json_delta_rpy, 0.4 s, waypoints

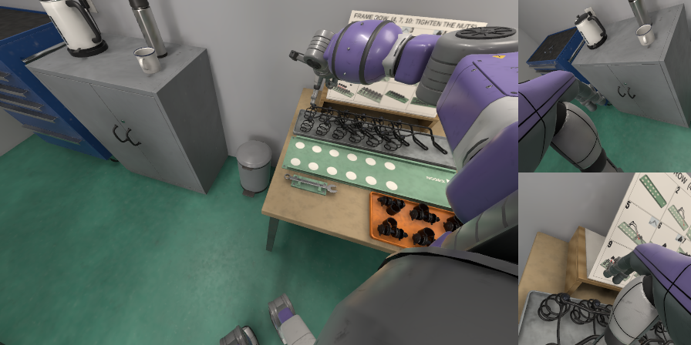R 567 -551 169, 4 -11 -99, 32 -94 12, 96, tips 15 -11 123, 24 105 124, 6 106 125, -10 40 66. L 554 222 490, 0 0 -100, -100 0 0, 96, tips 15 12 123, 24 -105 124, 6 -106 125, -10 -40 66. Base. Head -30 55. Camera 135 -37 559, 50 -29 -82, -50 -87 0

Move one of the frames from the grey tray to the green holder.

{"right": {"position": {"x": -0.9, "y": 0.2, "z": -48.5}, "rotation": {"roll": -0.6, "pitch": -0.2, "yaw": -0.4}, "thumb": {"thumb_x": -0.1, "thumb_y": -0.9, "thumb_z": 0.0}, "index": {"index_x": -0.9, "index_y": 0.2, "index_z": -0.1}, "middle": {"middle_x": 0.0, "middle_y": -0.2, "middle_z": 0.0}, "ring": {"ring_x": 0.0, "ring_y": 0.0, "ring_z": -0.1}}, "left": {"position": {"x": -51.6, "y": 49.9, "z": -91.9}, "rotation": {"roll": -0.2, "pitch": 0.1, "yaw": -0.1}, "thumb": {"thumb_x": 0.0, "thumb_y": -0.3, "thumb_z": 0.1}, "ring": {"ring_x": 0.0, "ring_y": 0.0, "ring_z": -0.1}}, "base": {"forward": -0.1, "left": 0.0, "turn_left": 0.0}}
